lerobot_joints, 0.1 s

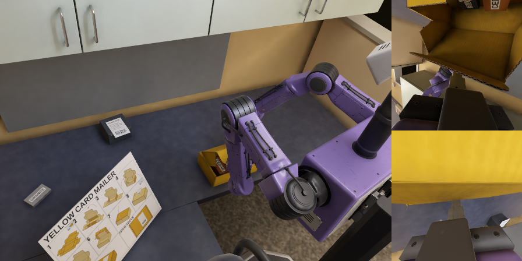R joints 116 -19 8 83 54 -22 153, 560 -15 113, 21 32 -92, -19 94 28, 0. L joints 110 -5 12 125 -64 111 129, 449 42 201, 77 -62 -13, 62 78 0, 0. Torso joints 806. Base. Camera -123 793 1188, 53 -47 -71, -57 -81 11
{"right_j1.pos": 116.1, "right_j2.pos": -19.2, "right_j3.pos": 7.9, "right_j4.pos": 82.9, "right_j5.pos": 53.7, "right_j6.pos": -22.3, "right_j7.pos": 153.2, "right_grip.pos": 0, "left_j1.pos": 110.3, "left_j2.pos": -4.9, "left_j3.pos": 11.7, "left_j4.pos": 125.0, "left_j5.pos": -64.0, "left_j6.pos": 111.0, "left_j7.pos": 128.9, "left_grip.pos": 0, "t1.pos": 806.3, "forward.pos": 0.0, "left.pos": 0.0, "turn_left.pos": 0.0}

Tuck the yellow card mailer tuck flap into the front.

{"right_j1.pos": 116.1, "right_j2.pos": -19.3, "right_j3.pos": 7.9, "right_j4.pos": 83.0, "right_j5.pos": 53.7, "right_j6.pos": -22.4, "right_j7.pos": 153.3, "right_grip.pos": 0, "left_j1.pos": 109.8, "left_j2.pos": -5.0, "left_j3.pos": 11.8, "left_j4.pos": 124.8, "left_j5.pos": -64.0, "left_j6.pos": 111.1, "left_j7.pos": 128.7, "left_grip.pos": 0, "t1.pos": 806.2, "forward.pos": -0.1, "left.pos": 0.0, "turn_left.pos": 0.0}
